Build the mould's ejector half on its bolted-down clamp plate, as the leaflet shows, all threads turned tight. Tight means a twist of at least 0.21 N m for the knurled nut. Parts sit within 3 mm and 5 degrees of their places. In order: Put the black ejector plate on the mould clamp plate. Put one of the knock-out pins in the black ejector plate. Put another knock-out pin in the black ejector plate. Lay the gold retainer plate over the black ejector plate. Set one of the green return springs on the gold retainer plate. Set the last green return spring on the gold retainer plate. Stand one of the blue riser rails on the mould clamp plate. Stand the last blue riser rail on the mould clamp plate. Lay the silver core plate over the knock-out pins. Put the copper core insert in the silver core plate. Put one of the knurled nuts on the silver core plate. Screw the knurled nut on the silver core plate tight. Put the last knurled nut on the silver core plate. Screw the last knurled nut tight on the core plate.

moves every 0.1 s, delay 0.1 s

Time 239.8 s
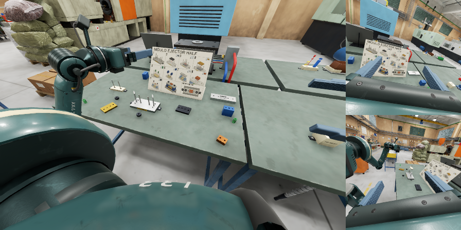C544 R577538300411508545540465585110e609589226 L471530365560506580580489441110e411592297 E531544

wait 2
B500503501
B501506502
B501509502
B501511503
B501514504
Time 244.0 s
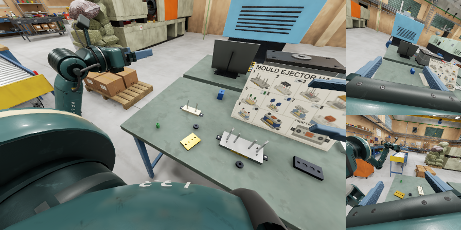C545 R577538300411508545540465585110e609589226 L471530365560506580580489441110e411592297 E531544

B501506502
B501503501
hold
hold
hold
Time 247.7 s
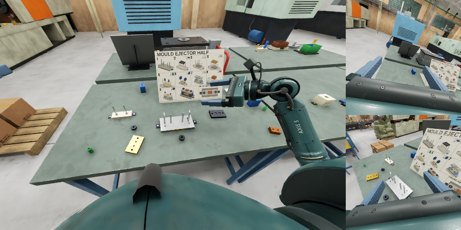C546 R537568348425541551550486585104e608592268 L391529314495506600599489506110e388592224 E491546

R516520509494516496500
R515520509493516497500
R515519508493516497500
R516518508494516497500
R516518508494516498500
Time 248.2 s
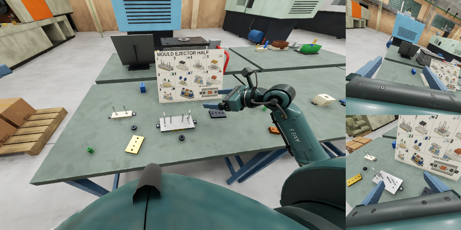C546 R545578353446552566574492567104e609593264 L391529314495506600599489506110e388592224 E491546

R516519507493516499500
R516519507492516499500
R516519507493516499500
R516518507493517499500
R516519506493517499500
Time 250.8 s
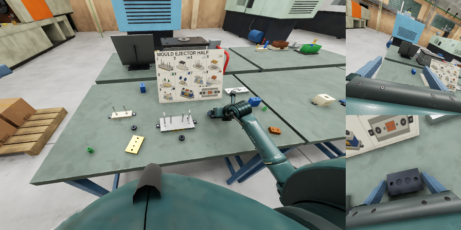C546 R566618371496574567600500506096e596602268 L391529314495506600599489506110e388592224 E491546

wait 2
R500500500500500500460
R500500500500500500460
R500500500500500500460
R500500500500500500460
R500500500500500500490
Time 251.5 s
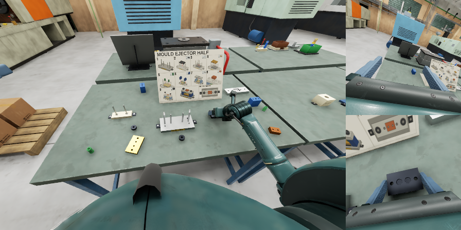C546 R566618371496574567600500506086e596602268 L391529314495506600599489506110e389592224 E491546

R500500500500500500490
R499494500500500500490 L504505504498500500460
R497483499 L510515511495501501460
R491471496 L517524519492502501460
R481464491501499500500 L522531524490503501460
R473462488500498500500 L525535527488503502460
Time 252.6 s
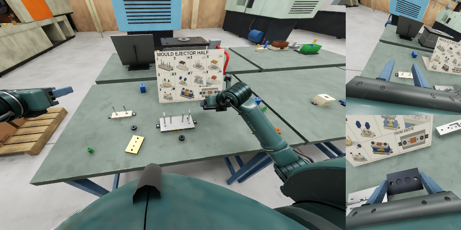C546 R545591361494574566600500509086e597591285 L411557336502538592600495500037e385586237 E491546

R455490480500498501500e494481527 L526536527488504502500
R455496479500497501500e489483526 L526535527488504503500
R454498479e484484526 L527535527488504502500
R455499479500498500500e479483527 L526535526488504502500
R458500481500498500500e478483526 L524535524488504502500
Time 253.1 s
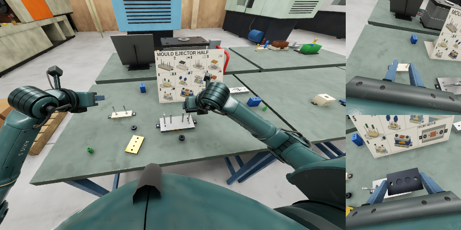C546 R521588350492574566599500513086e590581300 L425578352506559580600498494030e393588255 E491546

R465501484e480484522 L523532523490504502500
R476504489500499501500e487487514 L518528519492503502500
R490507495e498493505 L510522513496501501500
R498506498e503497501 L505514508499500500500
L502506503
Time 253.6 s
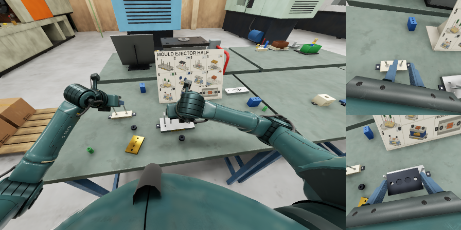C546 R507591344490574566599500515086e584575306 L434593362507571571599500490030e401590264 E491546

L500500500500500500500
hold
hold
hold
R499500508e501492504
R498500517500500499500e501485508
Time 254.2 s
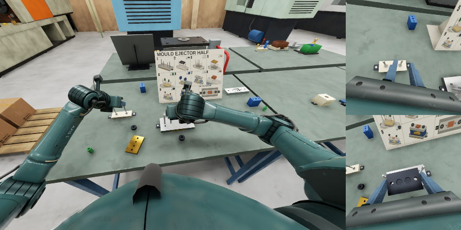C546 R507591345490574566599500515086e585574307 L434594363507571570599500490030e401590264 E491546

R498500519e500481509
R497501516501500499500e500484507
R498507509e501494502
R500514503e502503498
R501514500
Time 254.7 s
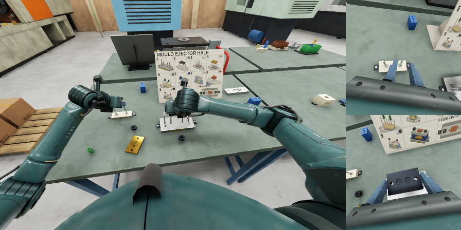C546 R506594353491574567599498515086e585569309 L434594363507571570599500490030e401590264 E491546

R500510499
hold
R500500499
L500500500
R500499500
R500501500
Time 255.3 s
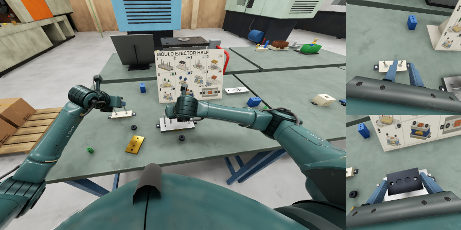C546 R506598353491574567599498515086e586570309 L434594363507571570599500490030e401590264 E491546

R500511500
R500523499
R500529499
R500528500
R500520500
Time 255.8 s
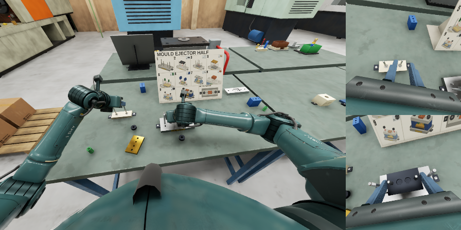C546 R506609353491574567599498515086e586575306 L434594363507571570599500490030e401590264 E491546

R500511499
R500504499
hold
hold
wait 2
R500500500500501500510
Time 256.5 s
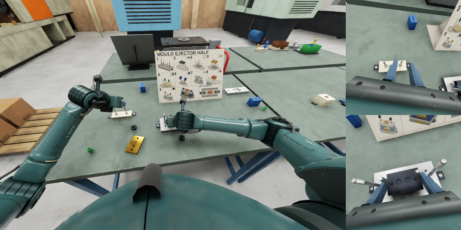C546 R506613353491574567599498515086e586577305 L434594363507571570599500490030e401590264 E491546

R500500500500501500505
R500500500500500500500
hold
hold
hold
R502491491 L500507509
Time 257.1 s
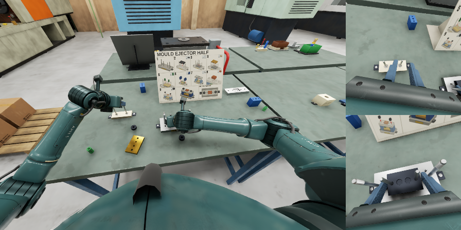C546 R506613353491574567599498514091e586577305 L434594363507571570599500490030e401590264 E491546

R504480484 L500514517
R511473486500499500500 L500515515
R520470492500497500500 L501515509500500500486
R529470500501495500500e534477493 L501515506
R534472508501495500500e538473489 L500514504
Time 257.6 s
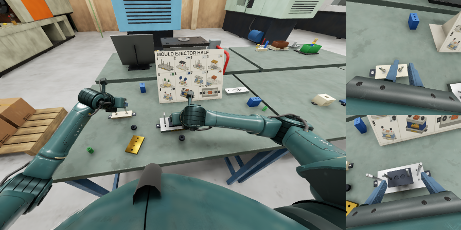C546 R515599348488573567598499519091e596570304 L434602369507571570599500490017e404591266 E491546

R536471512501495501500 L500508502
R536471511501494501500
R534468511501494500500
R529465512501494500500
R522461511501494500500
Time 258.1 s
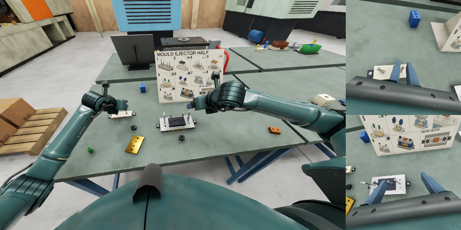C546 R534582354480572567596499529091e615556293 L434604370507571570599500490016e405591266 E491546

R517457511501494500500 L500500500
R509455511501494501500
R503456510501494501500
R499463508500495500500
R498473505500497500500
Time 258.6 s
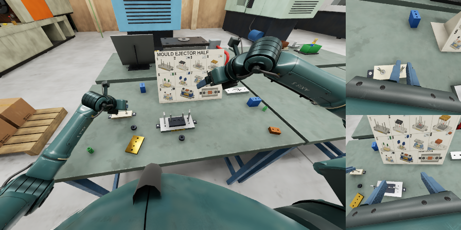C546 R538558359472571565592500540091e617547293 L434604370507571570599500490016e405591266 E491546

R499485503
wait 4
L500500500500500500484
hold
hold
hold
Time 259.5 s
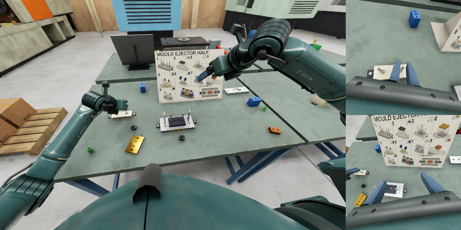C546 R538555360471571565591500541091e616546294 L434604370507571570599500490016e405591266 E491546

hold
hold
hold
hold
L501498500
L504489499500502500500
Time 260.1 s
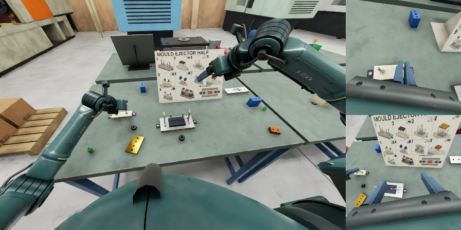C546 R538555360471571565591500541091e616546294 L434604370507571570599500490004e405591266 E491546

L511479497500505500500
L528478494500510499500
L541483491500515500500
L546485489500518500500e509498510
L547484489500519500500e511498512
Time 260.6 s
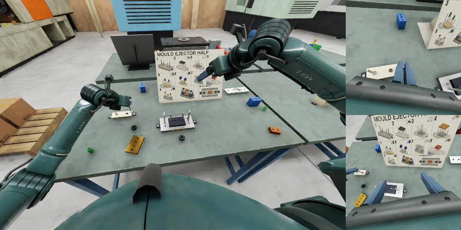C546 R538555360471571565591500541091e616546294 L448595367520571568596500472004e406589271 E491546

Re501496499 L547484488500519500500
L547484488500519500500
L547484488500519499500
L547485488500519499500
L546485488500518500500
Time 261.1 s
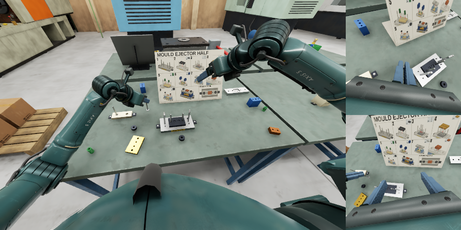C546 R538555360471571565591500541091e617546294 L475587361543571557580500440004e414586279 E491546

L546484487500518500500
L546484487500519500500e523492518
L545486487500518500500
L538501489500515500500
L529517492500512500500
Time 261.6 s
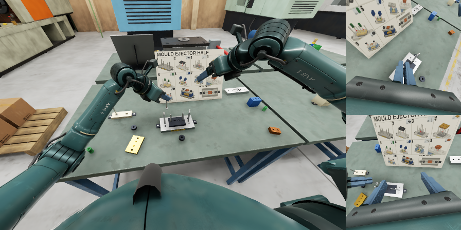C546 R538555360471571565591500541091e617545294 L500579354559571539555500416004e425581287 E491546

L515530496
L505534498500502499500
L500527499
L499516500
L499508501
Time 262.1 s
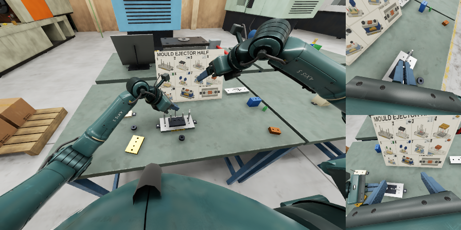C546 R538555360471571565591500541091e617545294 L506593352563570534547500412004e426587283 E491546

hold
L500500500
hold
hold
L499505499
L498510499
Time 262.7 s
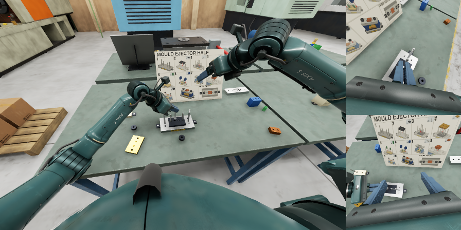C546 R538555360471571565591500541091e617545294 L506595352562571534548500412004e426587283 E491546

L498510499
L499508500
L500507500
L500506500
L500504500
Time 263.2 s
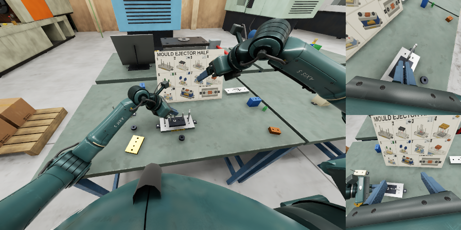C546 R538555360471571565591500541091e617545294 L505600352562571534548500412004e425589281 E491546

hold
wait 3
L500500500500500500510
hold
hold
L500500500
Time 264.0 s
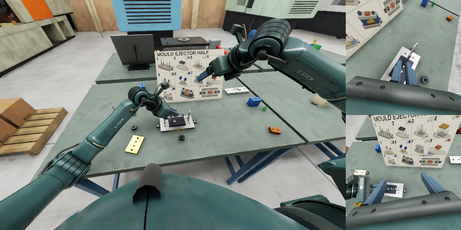C546 R538555360471571565591500541091e617545294 L505600352562570534548500412014e425589281 E491546

hold
hold
hold
hold
L491490495e495500498
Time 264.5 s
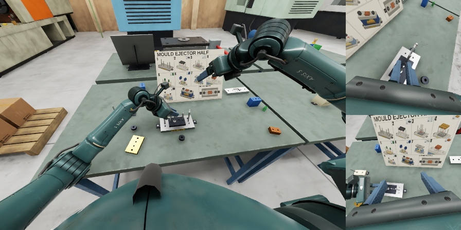C546 R538555360471571565591500541091e617545294 L505600352562570534548500412014e425589281 E491546

L480479491500499500515e487498497
L472472493500495500500e482495497
L466470498500490500500
L458476504500485500500
L453485508500483500500
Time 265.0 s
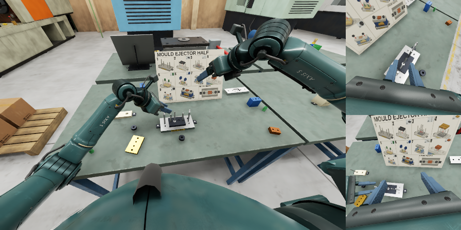C546 R538555360471571565591500541091e617545294 L491587349558570541557500418029e415587278 E491546

L450493509499482500500
L447497509499481500500
L447500509500482500500e480501483
L447501509500482501500e482502483
L447502508500482501500
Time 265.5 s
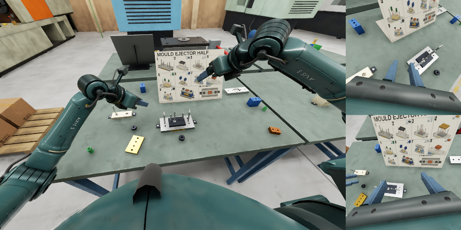C546 R538555360471571565591500541091e617545294 L462584354541570558582500442029e403587270 E491546

L446503509500481500500
L446506508500481500500
L447509508500482500500
L449511507500482500500
L453513507500483500500
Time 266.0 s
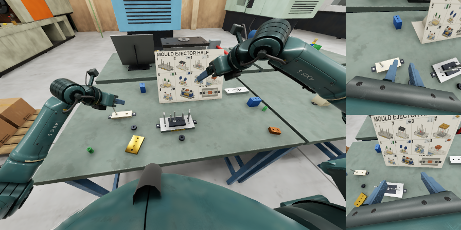C546 R538555360471571565591500541091e617545294 L432587358519571568597500474029e394586261 E491546

L467516508500488501500
L483517507500494501500
L494511504
hold
hold
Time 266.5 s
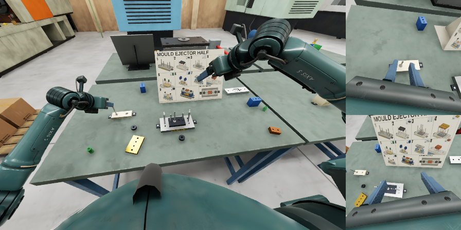C546 R538555360471571565591500541091e617545294 L420594361508571571599500489029e393587258 E491546

hold
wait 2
L501507509e508504505
L502514516
L502515514
L502514509500500500486
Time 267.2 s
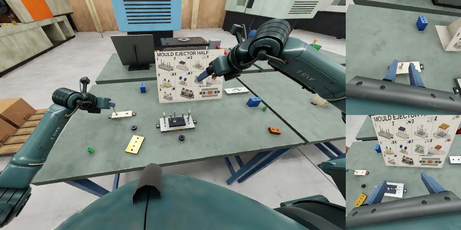C546 R538555360471571565591500541091e617545294 L420598365508571570599500489029e397589260 E491546

L501514506
L500514504
L500509502
hold
hold
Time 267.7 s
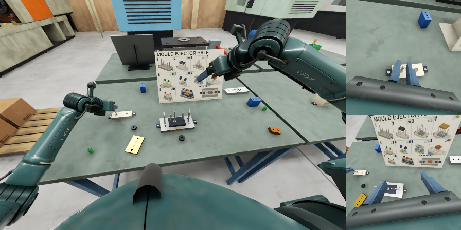C546 R538555360471571565591500541091e617545294 L421604368508571570599500489015e398590261 E491546

L501500500500500500484
hold
L500500500
hold
L500498500
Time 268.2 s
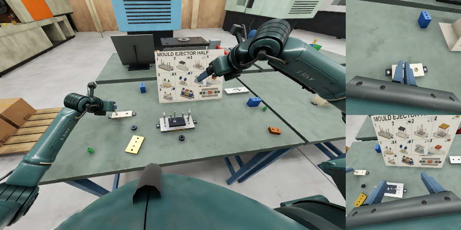C546 R538555360471571565591500541091e617545294 L421604368508571570599500489004e399590261 E491546

L504489499500501500500
L510481499500504500500
L525481497500510499500
L536487494500514500500
L541489494500516500500
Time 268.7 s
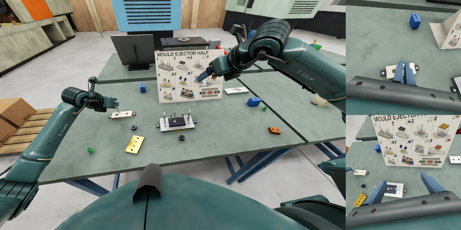C546 R538555360471571565591500541091e617545294 L431597366517571569597500476004e399588264 E491546

L542489494500518500500
L542490493500518500500
L543490492500518499500
L543489492500518499500
L542489493500517500500e514498516
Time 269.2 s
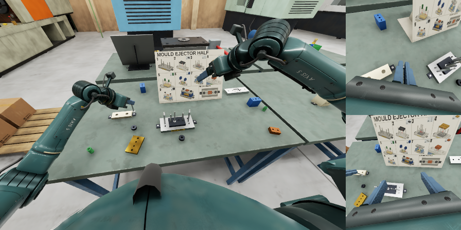C546 R538555360471571565591500541091e617545294 L454591363539571559584500445004e403586270 E491546

L542489493500517500500
L542490492500518500500
L541490492500518500500
L541490492500517500500
L541490492500517500500
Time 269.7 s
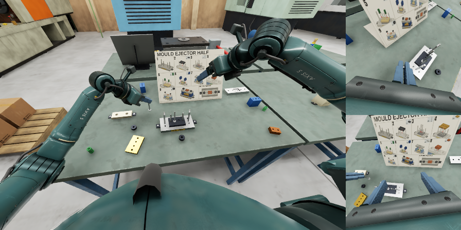C546 R538554360471571565591500541091e617545294 L478585359556571543561500421004e412583280 E491546

L541490491500518500500
L540489491500517500500
L540489491500517500500e526491517
L540490492500518500500e529491516
L539494492500517500500
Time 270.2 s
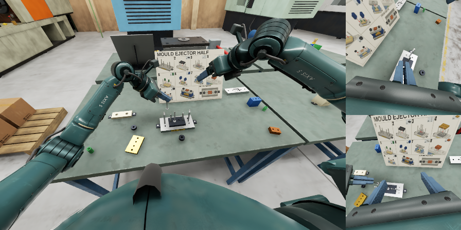C546 R538554360471571565591500541091e617545294 L501580354567571522531500405004e425577290 E491546

L531509493500513500500
L521524495500509499500
L511533498
L503533500500501500500
L500524500
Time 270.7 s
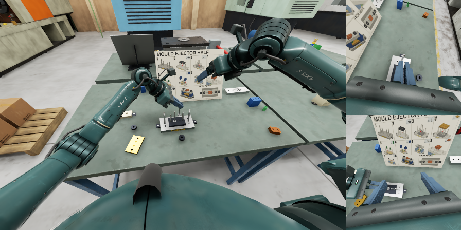C546 R538554360471571565591500541091e617545294 L511592352570571511516500401004e431580290 E491546

L499514500
L499507500
hold
hold
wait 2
L500503500
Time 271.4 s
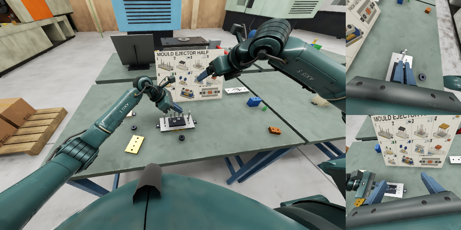C546 R538554360471571565591500541091e617545294 L511596352569571512516500401004e431582289 E491546

L501506500
L501507500
L500506500
L500506500
L500505500
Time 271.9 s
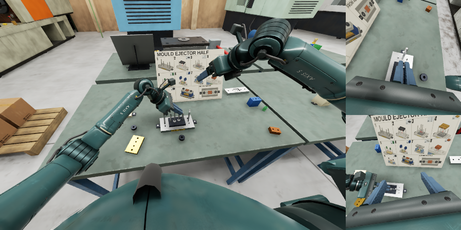C546 R538554360471571565591500541091e617545294 L511599352569571512516500401004e431583288 E491546

L500503500
hold
hold
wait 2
L500500500500500500510
hold
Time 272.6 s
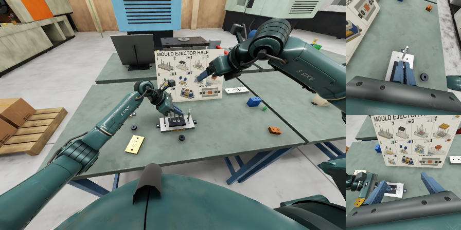C546 R538554360471571565591500541091e617545294 L511600352569571512516500401009e431583288 E491546

hold
hold
hold
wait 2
L490490498
R498501499500499500513 L478480497500499500500
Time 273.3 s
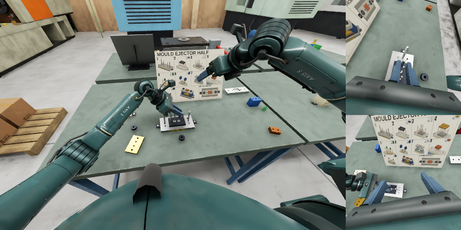C546 R538554360471571565591500541091e617545294 L510600352569571511516500401014e430583287 E491546

R488507493500495500500 L466477496500496500500e477499494
R476515487500491500500 L459479495500492500500e472503488
R465522482500488500500 L453482494500487500500
R459526478499485499500 L448485494500485500500
R457527476499484499500 L447486494500484500500
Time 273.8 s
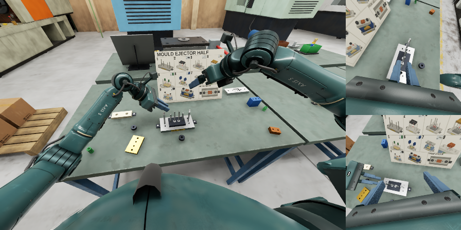C546 R526562353462571559584500554104e613550297 L489588349567571523531501405014e413584280 E491546

R457527476499484500500 L448486494499484500500
R458526475499484500500 L448486494499484500500e470499477
R458527475499484500500e480514513 L447486494500484500500e472498475
R457527476499485500500e478514513 L447486494500484500500e472495475
R458526476500485500500 L447486494500484500500e473493475
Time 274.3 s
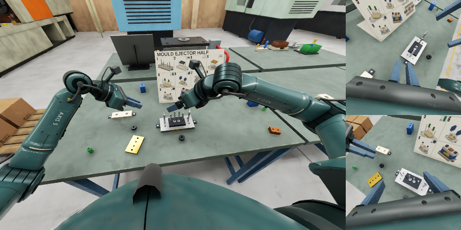C546 R502578340447573544564500577104e602558304 L459580345557571542559500419014e396582266 E491546

R459527476500484500500 L447487494500484500500e475492475
R459527476499484500500 L449487493500485500500e477491476
R458526476499484499500 L457488494500487500500e482491480
R459526476500485499500 L468491496500490500500
R461526477500486500500 L483496499500495500500
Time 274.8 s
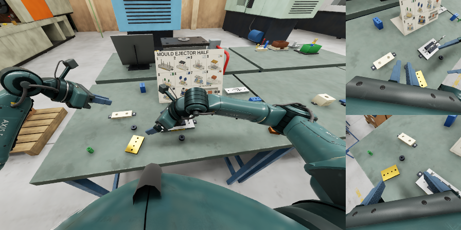C546 R478593327438574526537499593104e585568310 L433572341543570556579500439014e384578254 E491546

R465525479499487500500 L495499500
R475521487499491500500
R484518494500495500500
R493511498
hold
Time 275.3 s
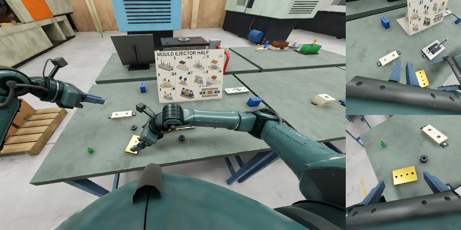C546 R464605319435575514521500598104e575574311 L430572341542570557581500441014e384578254 E491546

hold
hold
hold
R494509502
R488518504
R486523504
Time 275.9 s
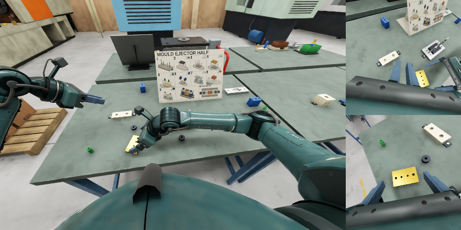C546 R461609320435574514521500598104e572575310 L430572341542570557581500441014e384578254 E491546

R487522504500501500492
R491518503
R494514502
R497508500
hold
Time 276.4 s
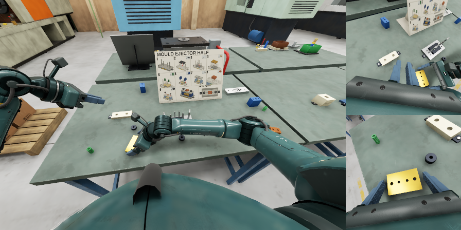C546 R457618321435574514521500598096e568580309 L430572341542570557581500441014e384578254 E491546

hold
hold
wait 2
R500500501500500500460
R500500501500500500460
R500500500500500500460
